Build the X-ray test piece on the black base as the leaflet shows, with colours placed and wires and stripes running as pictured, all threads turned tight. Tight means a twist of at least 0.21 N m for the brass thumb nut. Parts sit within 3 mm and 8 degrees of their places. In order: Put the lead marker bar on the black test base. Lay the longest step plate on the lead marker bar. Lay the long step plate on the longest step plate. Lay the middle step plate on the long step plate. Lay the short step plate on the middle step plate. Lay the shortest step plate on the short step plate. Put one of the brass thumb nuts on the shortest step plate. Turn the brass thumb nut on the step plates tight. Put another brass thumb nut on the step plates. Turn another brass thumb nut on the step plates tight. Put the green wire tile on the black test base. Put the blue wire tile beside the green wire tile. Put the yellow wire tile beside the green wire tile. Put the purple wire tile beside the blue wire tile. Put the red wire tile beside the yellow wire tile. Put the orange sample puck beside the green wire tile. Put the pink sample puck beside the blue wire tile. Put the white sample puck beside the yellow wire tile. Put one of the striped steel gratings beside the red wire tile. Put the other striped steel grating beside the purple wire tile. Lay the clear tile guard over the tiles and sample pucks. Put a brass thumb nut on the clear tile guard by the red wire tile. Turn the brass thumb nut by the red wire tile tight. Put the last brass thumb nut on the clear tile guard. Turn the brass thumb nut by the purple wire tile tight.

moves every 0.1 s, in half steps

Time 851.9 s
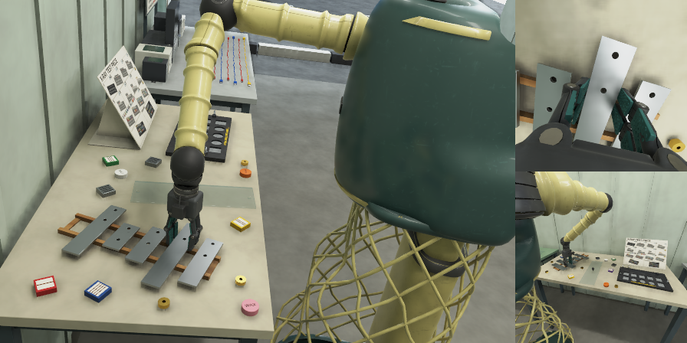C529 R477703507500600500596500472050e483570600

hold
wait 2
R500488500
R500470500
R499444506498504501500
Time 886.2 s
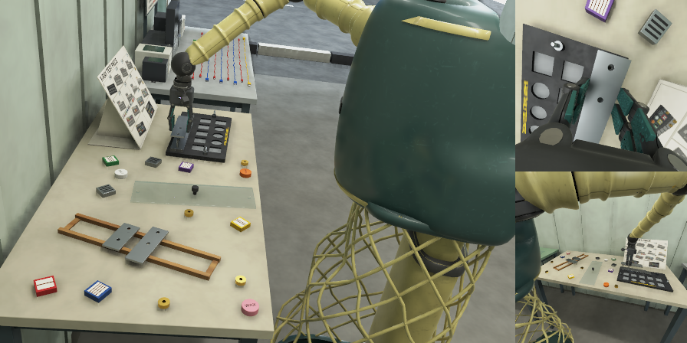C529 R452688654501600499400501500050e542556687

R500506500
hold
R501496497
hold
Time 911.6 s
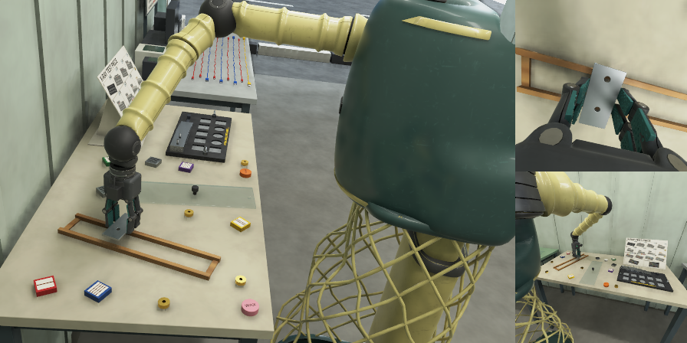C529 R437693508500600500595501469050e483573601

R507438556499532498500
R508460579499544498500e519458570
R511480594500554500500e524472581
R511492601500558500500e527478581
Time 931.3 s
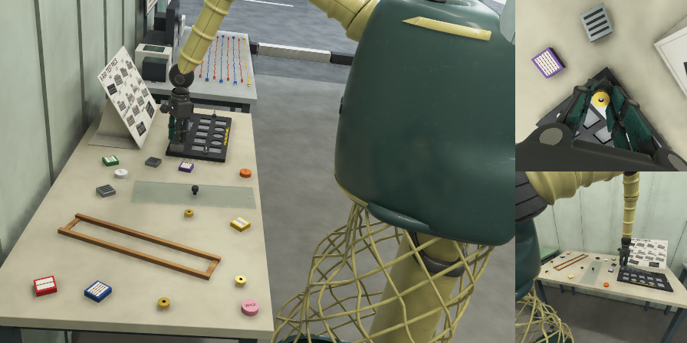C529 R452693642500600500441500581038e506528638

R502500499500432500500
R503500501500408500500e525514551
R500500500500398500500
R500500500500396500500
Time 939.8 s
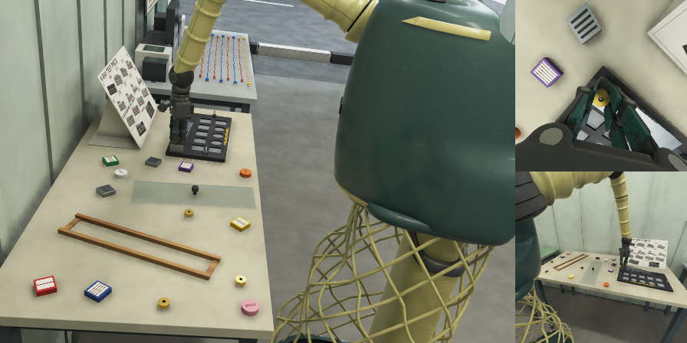C529 R453694642500600499465501594023e496527616

R499494498500552500500
R499494498500528500500
hold
hold
R502498499500500500500
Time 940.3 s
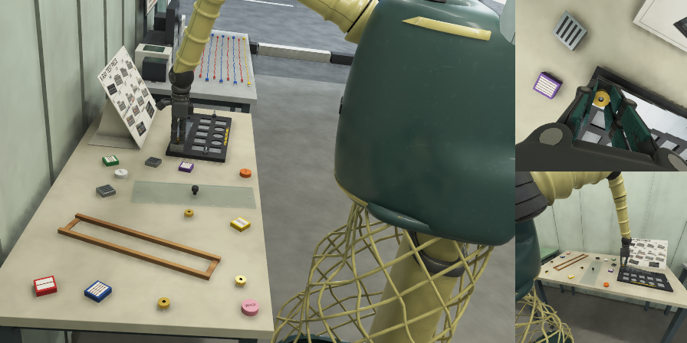C529 R453694642500600499483501599023e495528612

hold
hold
hold
R500498500500496500516
R499496498500482500500
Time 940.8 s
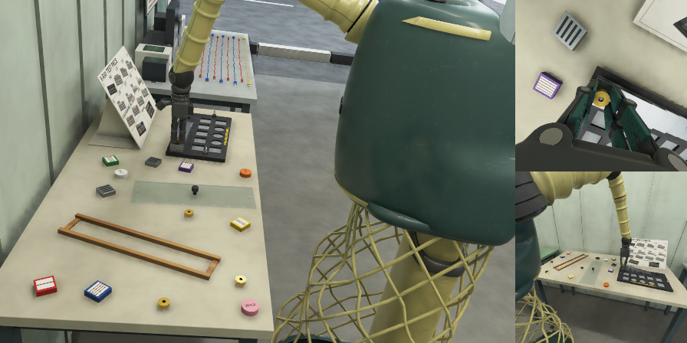C529 R453694642500600499483501599023e495528612

R499496498500464500500
R499498498500436500500
R500500500500410500500
R501498502501398502500
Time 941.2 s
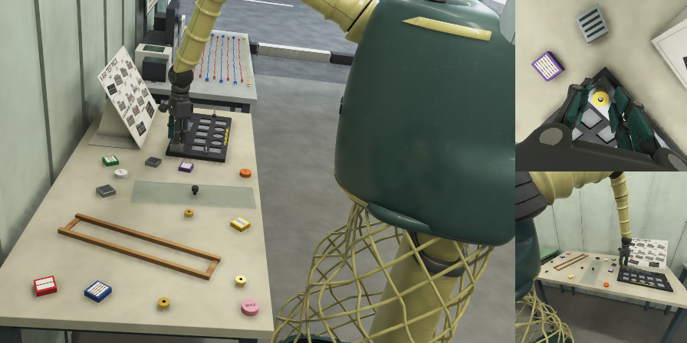C529 R452693642500600500449500586039e497527618

R500498500500396500500e523496555
R501498497500396500500
R500500500500396500500
R500500500500396500500
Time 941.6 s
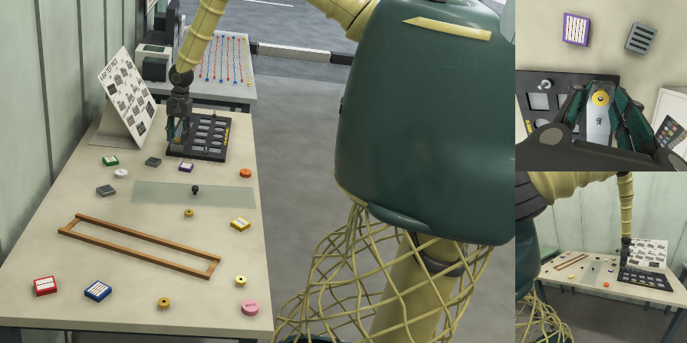C529 R452693642500600500401500514039e501527628

R502500499498396501500
R502498499498396501500
R500498500500396500500e526510555
R499500498500396500500
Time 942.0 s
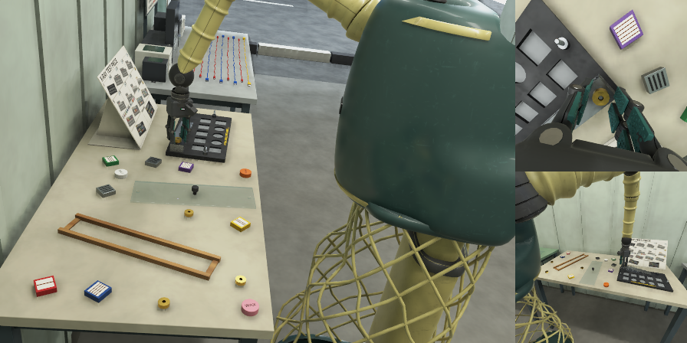C529 R452693642500600500420500439039e507528640

R502500499500396500500
R502500499500396500500
R502500499500398500500e531522556
R499500498500398500500
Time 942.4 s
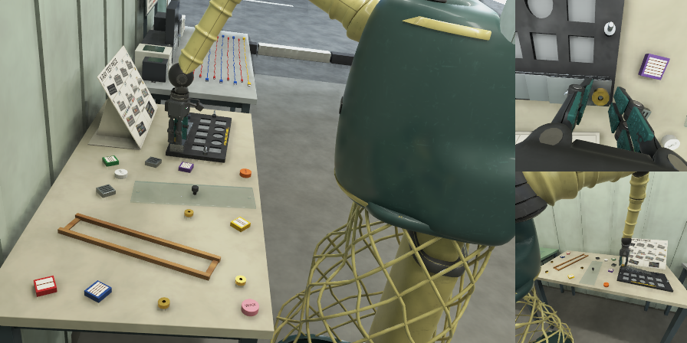C529 R452693642500600500486500401039e513532651

R500500500498396501500
R501500497498396501500
R502500499500396500500e531528549
R499498498500396500500
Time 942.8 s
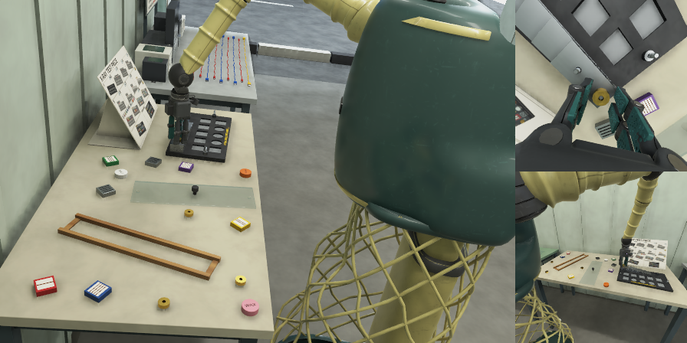C529 R452693642500600500561500421039e519538662

R500500500498396501500
R502500499498396501500e529526538
R502500499501396502500
R501500497501394502500e524528532
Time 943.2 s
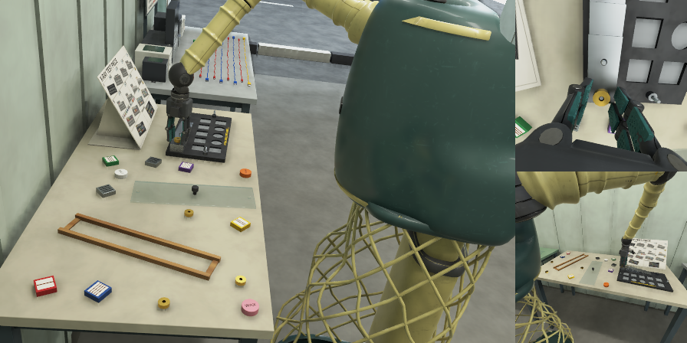C529 R452693642500600500599500487039e525543670

R501500497500394500500
R500498500500396500500
R500500500498396501500e517524522
R501500497498396501500
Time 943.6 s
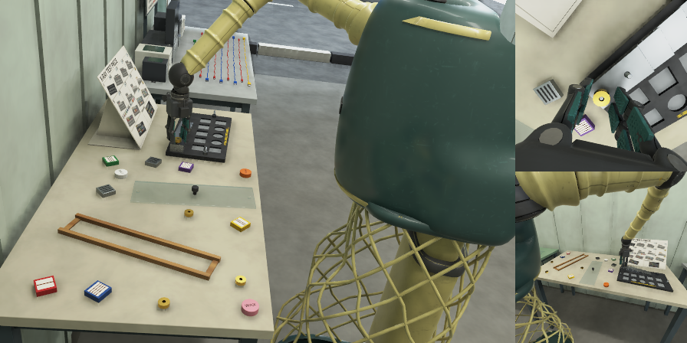C529 R452693642500600500579500561039e529549676

R502500499500396500500e515524519
R500498500500396500500
R499500498500400500500
R499498498500422500500e510514510
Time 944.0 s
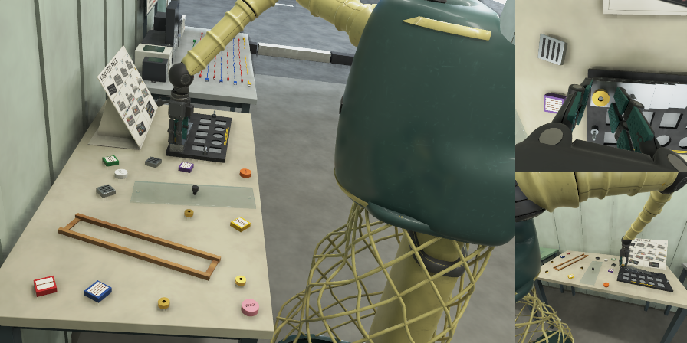C529 R452693642500600500514500599039e532553679

R501500497500452500500
R502500499498478501500
hold
R500500500500498500500
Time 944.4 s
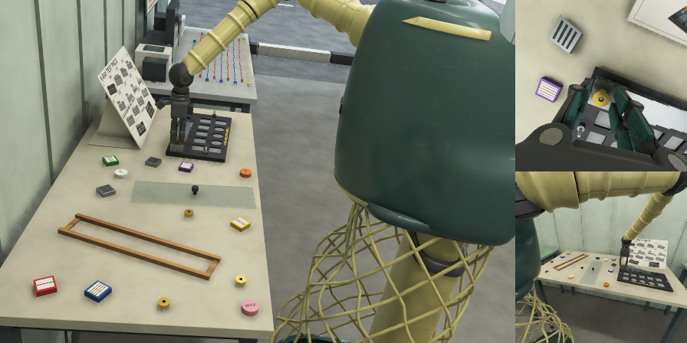C529 R452693642500600499491501600039e533555680

hold
hold
R501498497500504500476
R502500499500514500500
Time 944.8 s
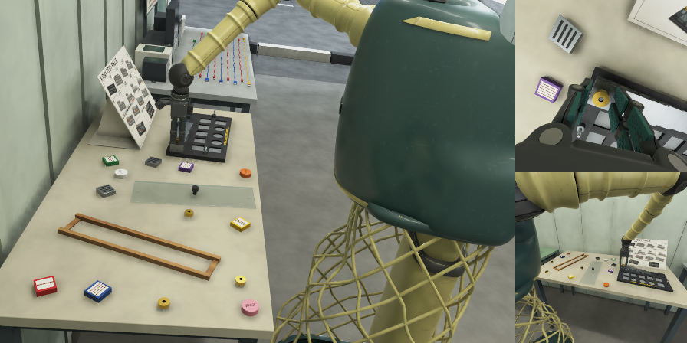C529 R452693642500600499491501600039e533555680

R502502499500528500500
R500500500500542500500
R500500500500554500500
R499500498500564500500
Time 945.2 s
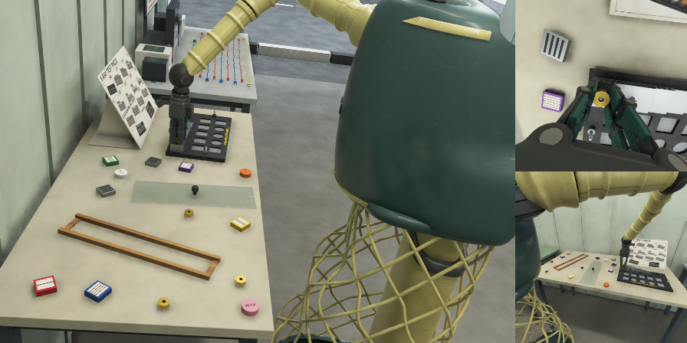C529 R452694642500600499521501598023e532553679

R499500498502568499500
R499500498502570499500
R499500498500572500500
R500500500500572500500
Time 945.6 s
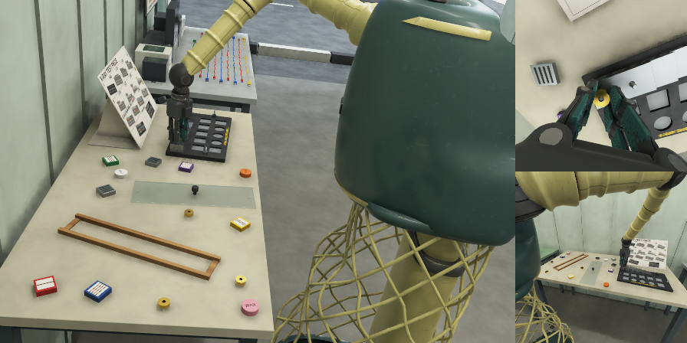C529 R452694642500600499567501574023e529549675

R500500500502570499500
R499500498502570499500
R499500498502570499500
R499500498502572499500
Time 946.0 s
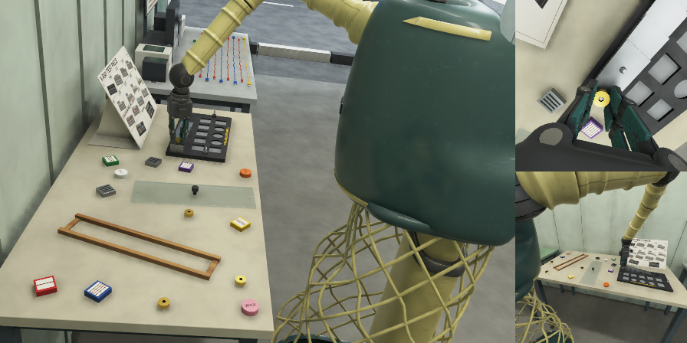C529 R452694642500600499596501530023e525544671

R499500498500572500500
R499500498500570500500
R499500498501570497500
R499500498501572497500
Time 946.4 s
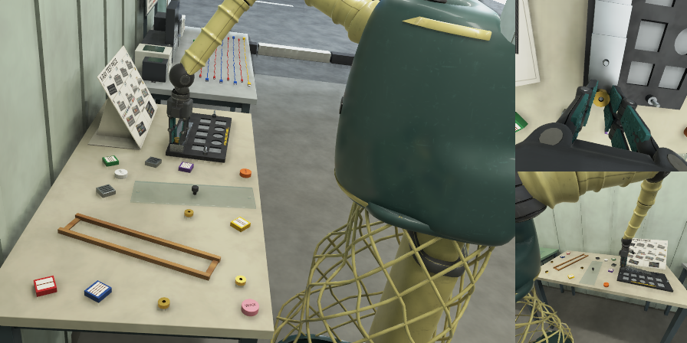C529 R452694642500600499597500477023e521540665

R499498498500572500500
R499498498500570500500
R499498498502570499500
R499498498502570499500
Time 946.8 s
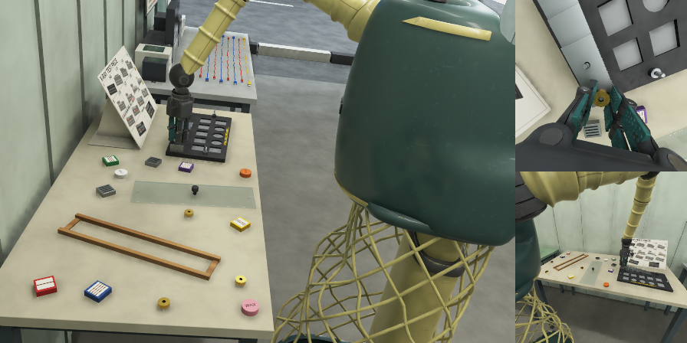C529 R452694642500600499571500430023e516535657

R499498498500570500500
R499498498500572500500
R499498498500572500500
R499498498500570500500
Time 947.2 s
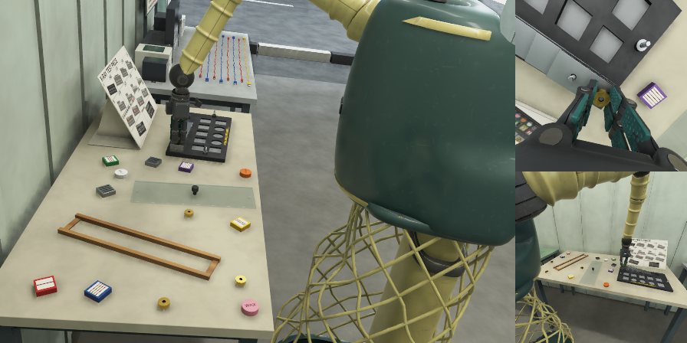C529 R453694642499600499525500403023e511531649

R499498498502570499500
R499498498502570499500
R499498498500570500500
R499498498500570500500
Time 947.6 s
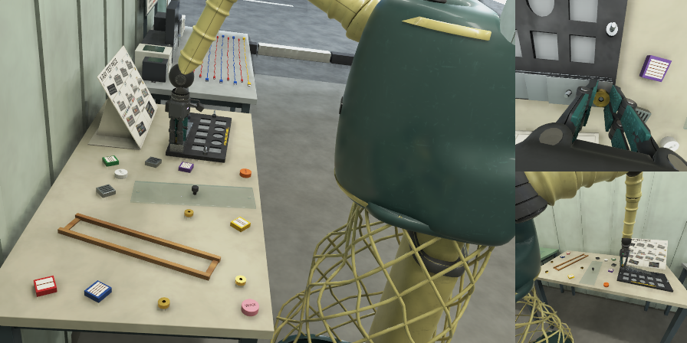C529 R453694642500600500473500404023e507529641

R497498499500572500500
R497498499500572500500
R497496499500570500500
R497496499500570500500
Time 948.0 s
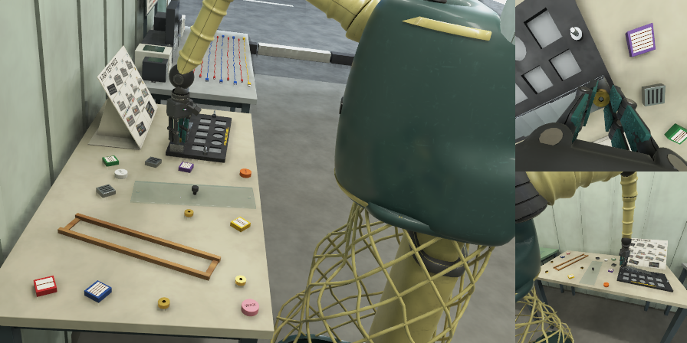C529 R453694642500600499427499431023e503528633

R499496498500570500500
R499496498500570500500
R499496498500570500500
R497496499502570499500
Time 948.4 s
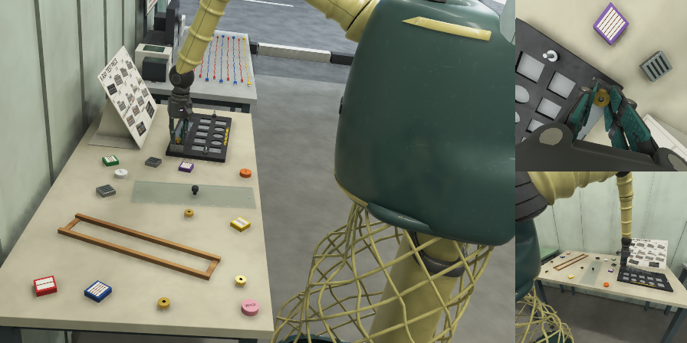C529 R453694642500600499402499478023e500527626

R497496499502570499500
R497496499500572500500
R500496500500572500500
R500496500500570500500
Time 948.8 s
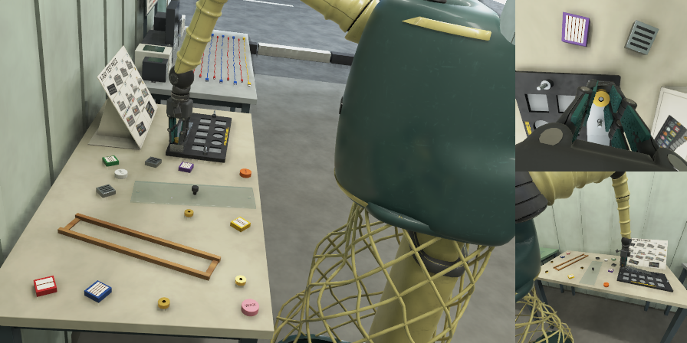C529 R453694642500600500405500531023e497528618

R500496500500570500500
R499496498500570500500
R499496498500570500500
R499496498500570500500
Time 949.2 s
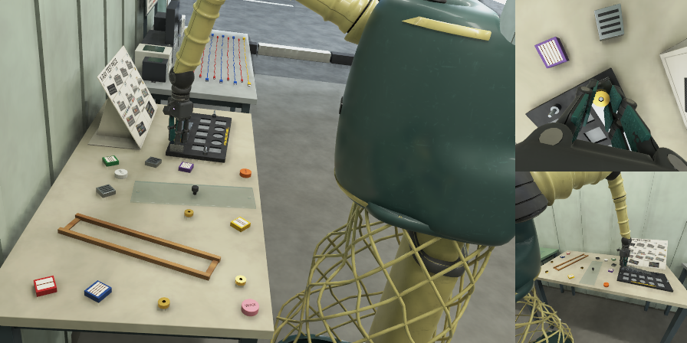C529 R453694642500600499434500575023e494528610

R500496500500570500500
R500496500502572499500
R500496500501572497500
R499494498500570500500
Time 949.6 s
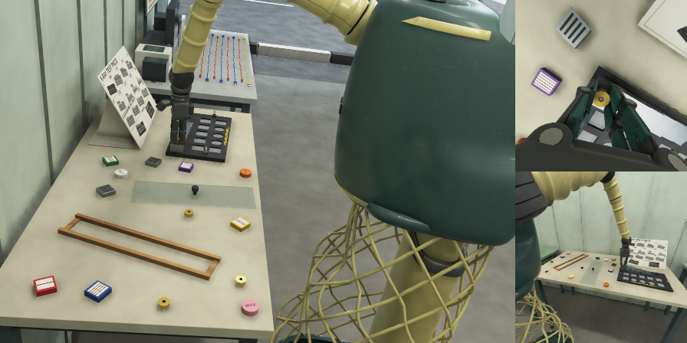C529 R453694642500600499482501598023e491531601

R499494498500570500500
R500494500500570500500
R500494500500570500500
R500494500502566499500
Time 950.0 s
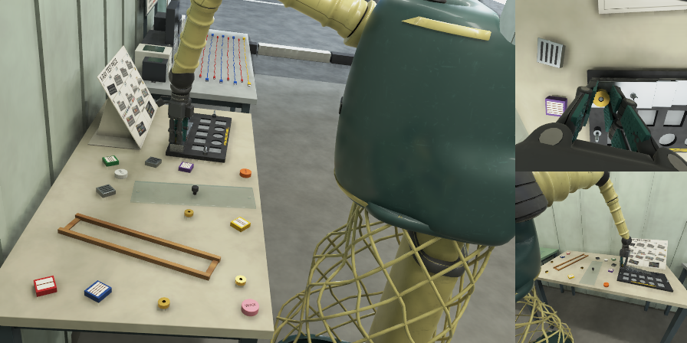C529 R453694642500600499535501594023e489534593

R499494498502556499500
R499494498502534499500
hold
hold
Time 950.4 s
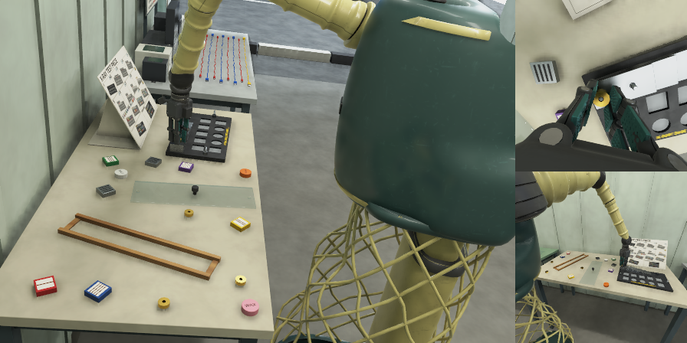C529 R453694642500600499559500581023e488536587

R502498499500500500500
hold
hold
hold
R500498500500500500500
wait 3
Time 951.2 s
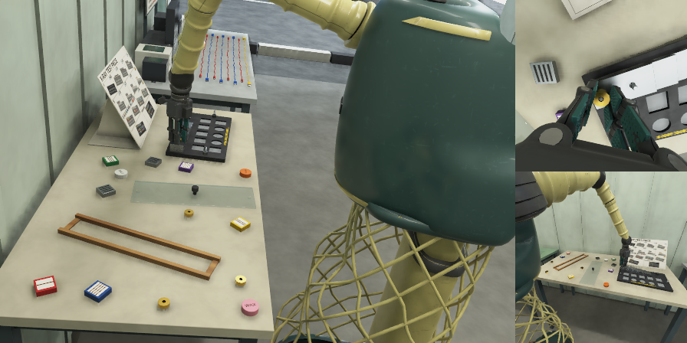C529 R453694642500600499559500580023e488536587

R500498500500500500516
R500498500500488500500
R499496498500472500500
R500498500501446502500
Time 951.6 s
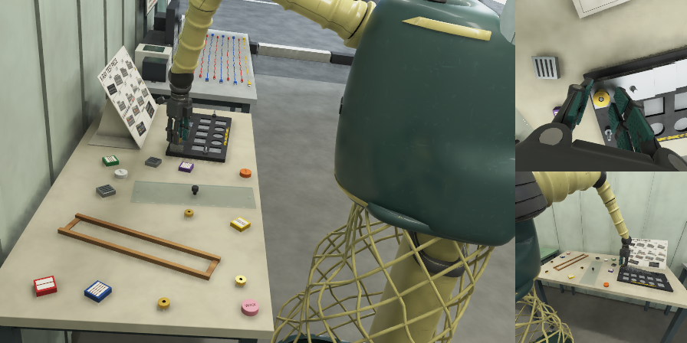C529 R452694642500600500547500588039e488535589

R502500499500418500500
R502500499500400500500
R500498500500394500500
R500498500500394500500
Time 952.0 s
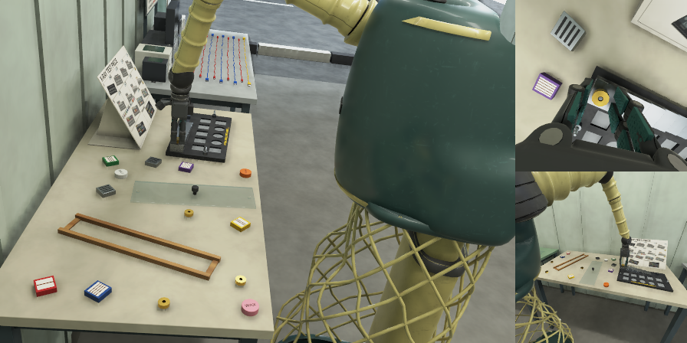C529 R452694642500600500474500597039e491531599

R500500500500394500500
R499500498498394501500
R500498500498396501500
R502498499500396500500
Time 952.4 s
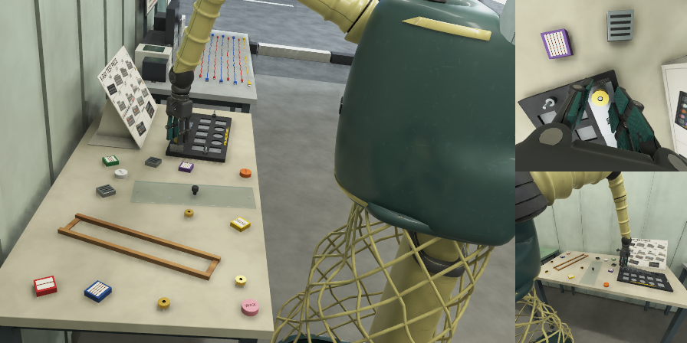C529 R452694642499600500413500549039e495528612

R502500499500394500500
R501500497500394500500
R500500500500396500500e521498556
R500500500500396500500
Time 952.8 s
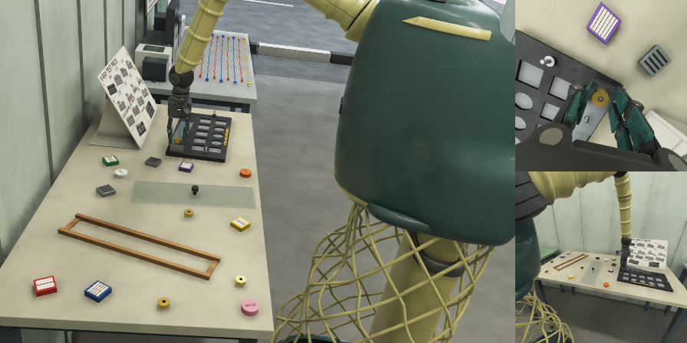C529 R452694642500600500404500472039e499527623

R500498500500394500500
R502498499500394500500
R501498497500396500500
R502500499500396500500
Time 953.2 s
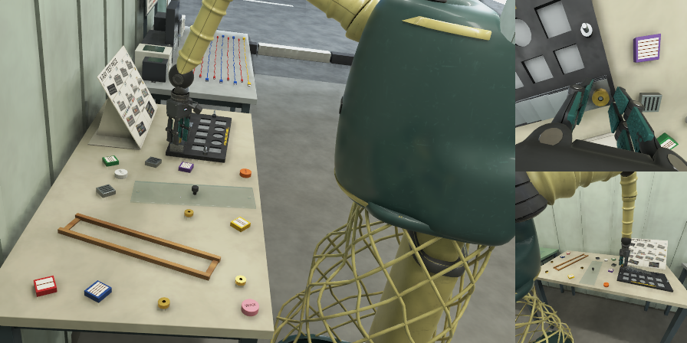C529 R452694642500600500445500417039e503528633

R500500500500396500500
R500500500498412501500
R500500500498440501500
R502500499500468500500e512504521
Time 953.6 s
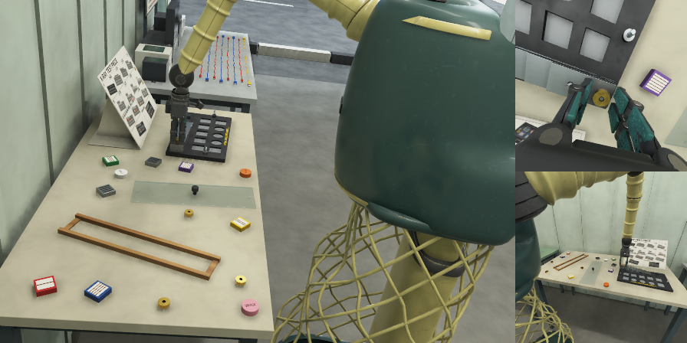C529 R452694642500600499509499400039e508530643

hold
hold
hold
hold
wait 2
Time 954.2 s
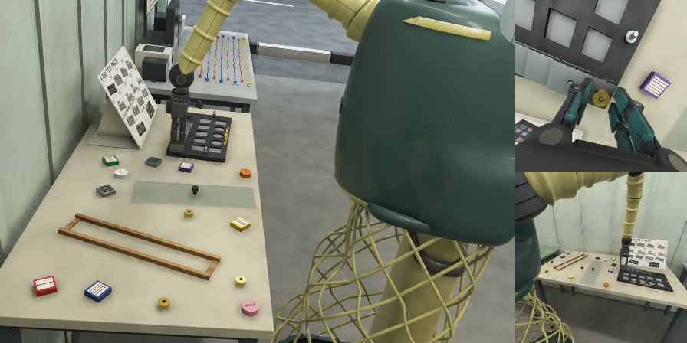C529 R453694642500600500511500401039e508530644

R500500500
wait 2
R499500498500500500476
R499500498500508500500
R501500497500520500500
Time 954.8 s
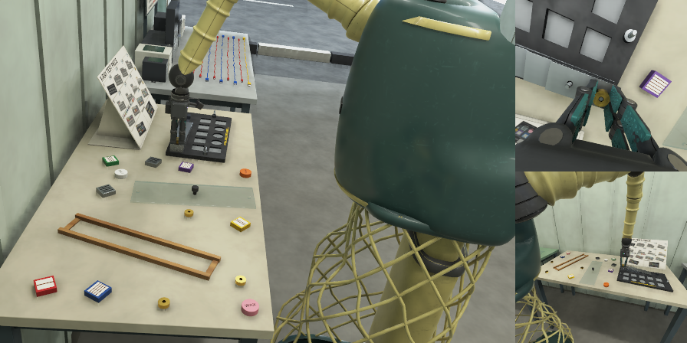C529 R452694642500600499506499400023e508530644

R500500500500534500500
R500500500500548500500
R500500500500558500500
R500500500500564500500
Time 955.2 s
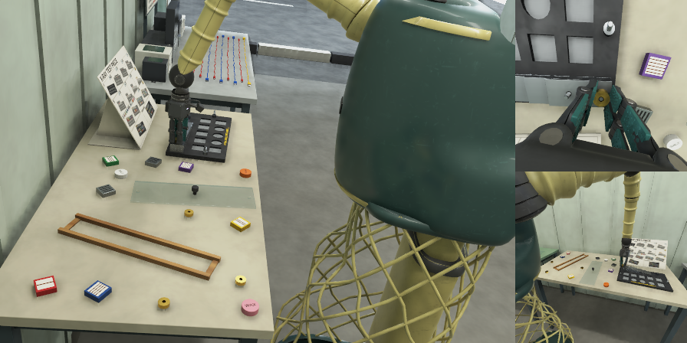C529 R453694642500600499469499405023e506529639

R500500500500568500500
R500500500502570499500
R500500500502570499500
R500500500500568500500
